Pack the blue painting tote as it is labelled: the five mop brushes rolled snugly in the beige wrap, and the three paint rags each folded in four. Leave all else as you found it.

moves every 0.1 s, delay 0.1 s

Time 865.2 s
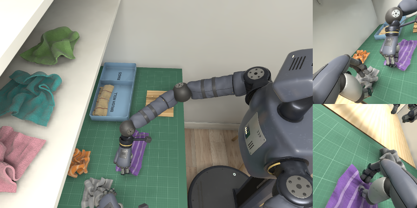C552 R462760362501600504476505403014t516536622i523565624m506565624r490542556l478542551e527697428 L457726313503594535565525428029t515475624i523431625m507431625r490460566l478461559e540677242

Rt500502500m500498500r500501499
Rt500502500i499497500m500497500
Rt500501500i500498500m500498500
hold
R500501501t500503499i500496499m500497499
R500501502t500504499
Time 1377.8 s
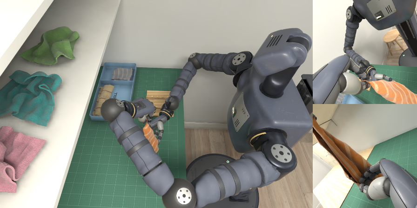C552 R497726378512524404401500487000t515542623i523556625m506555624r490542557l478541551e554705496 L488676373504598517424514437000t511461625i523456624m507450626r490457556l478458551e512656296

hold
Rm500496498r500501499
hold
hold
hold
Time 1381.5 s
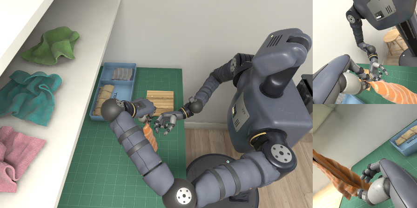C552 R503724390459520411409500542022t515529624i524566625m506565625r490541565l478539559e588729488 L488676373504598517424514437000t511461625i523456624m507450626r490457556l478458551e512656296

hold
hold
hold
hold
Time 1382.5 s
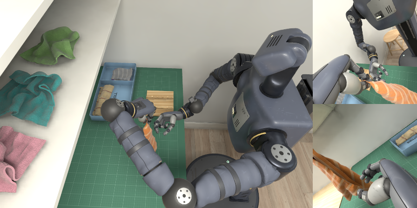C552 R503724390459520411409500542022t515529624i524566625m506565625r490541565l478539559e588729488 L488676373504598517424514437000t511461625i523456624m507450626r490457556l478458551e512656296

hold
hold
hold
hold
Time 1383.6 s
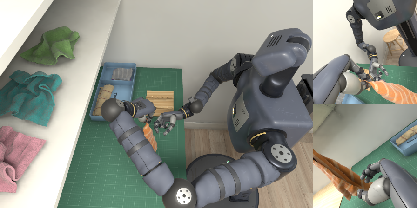C552 R503724390459520411409500542022t515529624i524566625m506565625r490541565l478539559e588729488 L488676373504598517424514437000t511461625i523456624m507450626r490457556l478458551e512656296

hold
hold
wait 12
R499500497
R497501494500498500500
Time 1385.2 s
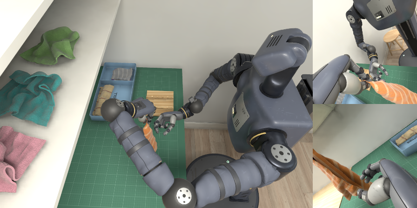C552 R503724390459520411409500542022t515529624i524566625m506565625r490541565l478539559e588729488 L488676373504598517424514437000t511461625i523456624m507450626r490457556l478458551e512656296

R496501493500497500500
R496501493500497500500
R496501493500497499500
R496501493
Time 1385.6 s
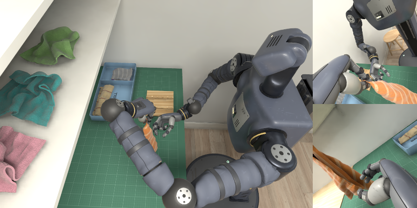C552 R501724387462520410408500538022t515529624i524566625m506565625r490541565l478539559e585729487 L488676373504598517424514437000t511461625i523456624m507450626r490457556l478458551e512656296

R497501493500498500500
R497501493
R498501494
R499501494i500501500
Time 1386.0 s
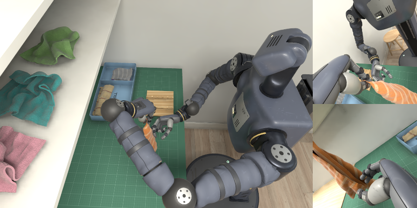C552 R500725384465520409407500536022t515529624i524566625m506565625r490541565l478539559e582730486 L488676373504598517424514437000t511461625i523456624m507450626r490457556l478458551e512656296

R499501494i500499500
R499501494
R499501494e495501497
R499501494
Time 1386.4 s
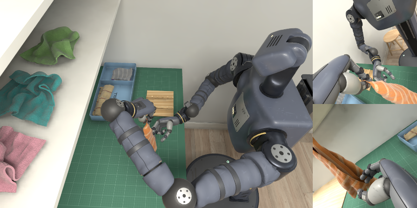C552 R499725382465521409407500536022t515528624i524565625m506565625r490541565l478539559e581731483 L488676373504598517424514437000t511461625i523456624m507450626r490457556l478458551e512656296

R499501494
R500502495
R500501497
hold
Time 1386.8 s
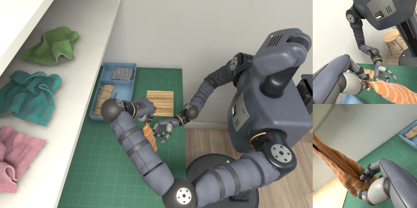C552 R499726379465521409407500536021t515528624i524565625m506565625r490541565l478539559e579732481 L488676373504598517424514437000t511461625i523456624m507450626r490457556l478458551e512656296

hold
hold
hold
hold
R499500500500498500500i500501500
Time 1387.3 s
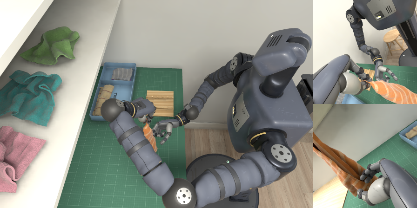C552 R499726379465521409407500536021t515528624i524565625m506565625r490541565l478539559e579732481 L488676373504598517424514437000t511461625i523456624m507450626r490457556l478458551e512656296

R497501501500496500500t500499500i500502500m500501500
R495501502500495500500
R495501501500495500500
R497501498
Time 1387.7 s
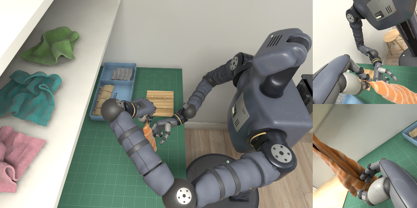C552 R497726379470521407405500530023t515528624i524566625m506566625r490541565l478539559e577730483 L488676373504598517424514437000t511461625i523456624m507450626r490457556l478458551e512656296

R499500496
R500500495
R499500495
R499501495
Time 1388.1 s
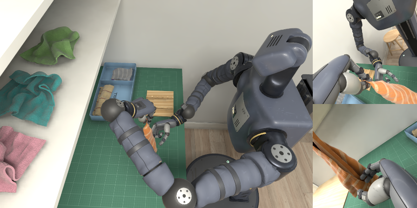C552 R497726377472521406404500529024t515528624i524567625m506566625r490541565l478539559e575730483 L488676373504598517424514437000t511461625i523456624m507450626r490457556l478458551e512656296

R499501495
R500500497
hold
hold
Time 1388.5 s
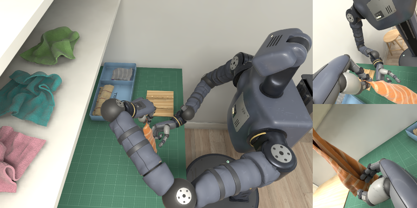C552 R496727376472521406404500529024t515528624i524567625m506566625r490541565l478539559e574731481 L488676373504598517424514437000t511461625i523456624m507450626r490457556l478458551e512656296

hold
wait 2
R500499503500499500500i500501500
R501499506500497500500i500499500
R501499508500496500500
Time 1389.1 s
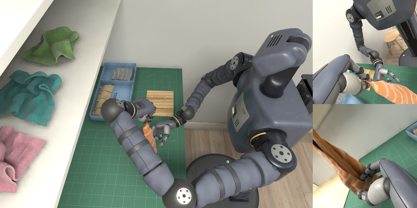C552 R497727376472521406404500529024t515528624i524567625m506566625r490541565l478539559e574730482 L488676373504598517424514437000t511461625i523456624m507450626r490457556l478458551e512656296

R501499508500497500500t500499500i500501500
R501499507500497500500t500504499i500499500m500497499
R501499507500497500500t500501500m500499500
R500499507500496500500t501506499i500497499m500497499
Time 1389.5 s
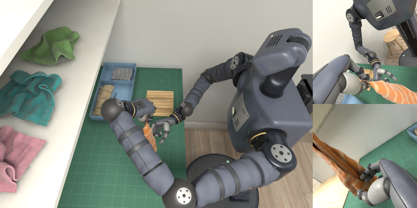C552 R497726380477521405403500524023t515528624i524567625m506566625r490541565l478539559e574726487 L488676373504598517424514437000t511461625i523456624m507450626r490457556l478458551e512656296

R500499508500496500500t500499501i500499501m500501501
R500500508500496500500t500504500i500498500m500498500
R500500507500496500500t500498501i500500501m500501501
R500499507500495500500
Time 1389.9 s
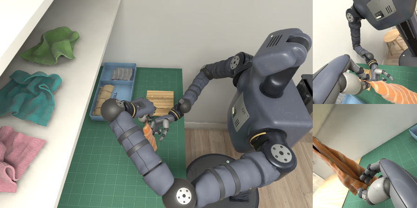C552 R497726383482521404402500518019t515530624i524565626m506564625r490541565l478539559e573722492 L488676373504598517424514437000t511461625i523456624m507450626r490457556l478458551e512656296

R500498508500495500500m500501500
R499499508500495500500
R499499507500495500500i500499500m500499500
R499499507500495500500
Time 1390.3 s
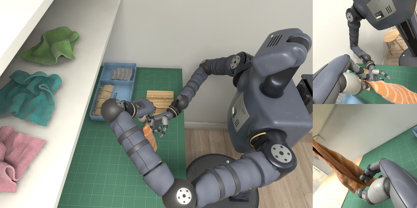C552 R498725386489520403401500511020t515530624i524565626m506564625r490541565l478539559e571717496 L488676373504598517424514437000t511461625i523456624m507450626r490457556l478458551e512656296

R499499508500496500500t500501500i500498500
R500499508500496500500i500499500
R500499507501495500500
R499499504
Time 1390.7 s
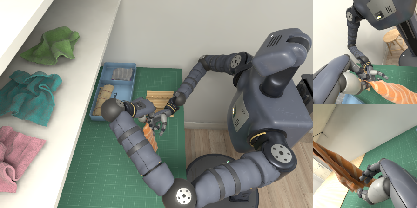C552 R498725389496520402400500504018t515530624i524563626m506564625r490541565l478539559e570711500 L488676373504598517424514437000t511461625i523456624m507450626r490457556l478458551e512656296

hold
hold
R501500500
hold
